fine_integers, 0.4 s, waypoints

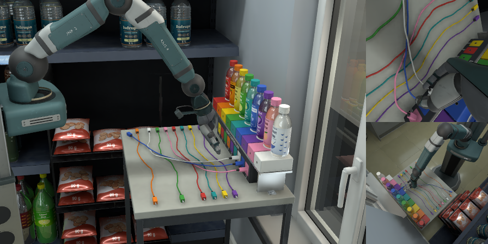R 590 -263 79, 13 -70 -70, 44 67 -59, 10, tips 16 29 124, 15 64 125, 7 44 69. Base. Camera -174 -1384 752, 45 80 -39, 87 -48 1
59035,-26316,7885,5358,26014,-10341,988,1602,2930,12421,1539,6418,12529,670,4419,6878,0,0,0

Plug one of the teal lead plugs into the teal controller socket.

55463,-30282,8259,11667,24871,-9342,1007,1502,2930,12421,1606,6417,12522,659,4418,7261,2,-1,-5
